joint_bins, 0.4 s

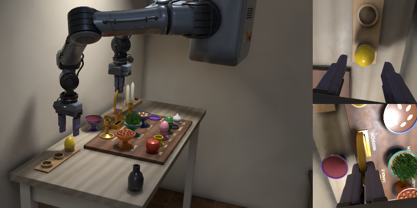R joints 94 17 -110 96 -71 2 73, 460 -63 201, 0 0 -100, -100 -10 0, 10. L joints 86 35 -119 84 -58 -1 47, 508 254 94, 0 0 -100, 100 -6 0, 57. Torso joints 665. Base. Camera -281 1340 634, 35 -89 -30, -92 -38 7

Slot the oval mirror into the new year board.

127 128 128 127 129 127 128 19 127 127 128 127 129 128 127 154 128 128 128 128
